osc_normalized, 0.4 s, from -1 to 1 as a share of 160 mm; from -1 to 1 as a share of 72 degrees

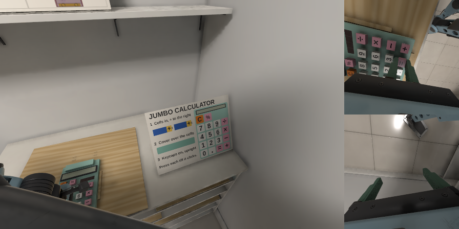R 40 -338 445, 1 0 -100, 62 79 0, 110. L 172 388 848, 0 -1 -100, -87 -49 1, 19. Base. Head 12 41. Camera 111 18 1439, 74 16 -66, 21 -98 0

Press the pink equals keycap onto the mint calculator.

[0.000, 0.000, 0.000, 0.000, 0.000, 0.000, -1.00, 0.001, -0.001, -0.078, 0.000, 0.000, 0.000, 1.00, 0.000, 0.000, 0.000, 0.000, 0.000]
